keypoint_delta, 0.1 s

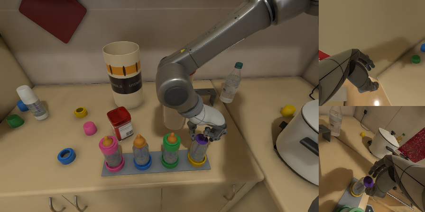R 139 399 298, 0 100 0, 100 0 5, 40, tips 14 22 134, 26 78 136, 7 77 135, -11 45 62. L -589 263 246, 0 100 0, 100 0 -4, 46, tips 13 -19 134, 26 -81 135, 7 -81 135, -11 -44 71. Base. Head -13 42. Camera 546, 0 67 74, 100 0 0

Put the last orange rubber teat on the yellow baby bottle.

R504479501497501498506501501t500497500i500504500m500504500r500499504 L500500500505500500496500500t500500500i500500500m500500499r500500499 B500500500 E501500
